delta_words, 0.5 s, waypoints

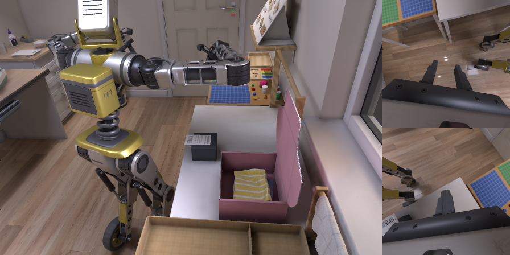R 19 542 1265, -41 79 45, 45 -26 86, 0. L -344 500 1460, 44 90 2, -46 24 -86, 41. Base. Camera 810, -3 55 83, 100 6 0

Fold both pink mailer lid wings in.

R near 1 tipaway 0 L near 1 ccw 1 B360500501
